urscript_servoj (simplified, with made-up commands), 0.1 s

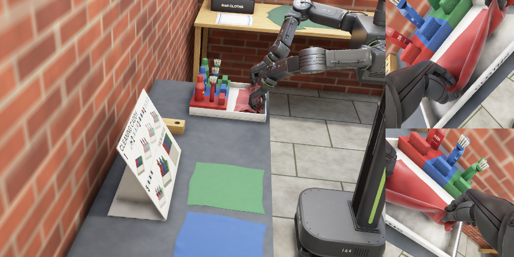R joints 99 30 -123 107 46 -58 97, 543 -94 75, 0 1 -100, 100 0 0, 0, tips 13 35 106, 21 43 106, 6 45 108, -9 36 47, -18 35 43. L joints 94 26 -122 98 62 -50 77, 524 76 31, -22 4 -98, -96 17 22, 17, tips 13 -24 105, 20 -53 106, 6 -54 106, -8 -34 56, -18 -33 50. Torso joints 757. Base. Camera 634 1998 996, 9 -86 -50, -99 -13 4
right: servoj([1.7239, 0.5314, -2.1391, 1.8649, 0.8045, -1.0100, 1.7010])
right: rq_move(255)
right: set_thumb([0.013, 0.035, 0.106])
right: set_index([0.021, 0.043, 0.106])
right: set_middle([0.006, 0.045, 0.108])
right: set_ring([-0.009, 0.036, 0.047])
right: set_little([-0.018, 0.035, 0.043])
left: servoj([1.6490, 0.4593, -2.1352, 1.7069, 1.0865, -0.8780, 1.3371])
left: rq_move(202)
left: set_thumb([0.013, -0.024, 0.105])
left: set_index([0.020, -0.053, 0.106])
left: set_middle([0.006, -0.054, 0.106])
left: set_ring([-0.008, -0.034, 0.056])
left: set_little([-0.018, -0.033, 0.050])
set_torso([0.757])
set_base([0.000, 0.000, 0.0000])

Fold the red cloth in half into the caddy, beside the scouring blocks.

right: set_thumb([0.017, 0.071, 0.087])
right: set_index([0.015, 0.027, 0.098])
right: set_middle([0.003, 0.025, 0.096])
right: set_little([-0.018, 0.034, 0.043])
left: servoj([1.6315, 0.4851, -2.1373, 1.7653, 0.9111, -0.8824, 1.4624])
left: rq_move(230)
left: set_thumb([0.013, -0.029, 0.105])
left: set_index([0.020, -0.046, 0.105])
left: set_middle([0.006, -0.048, 0.105])
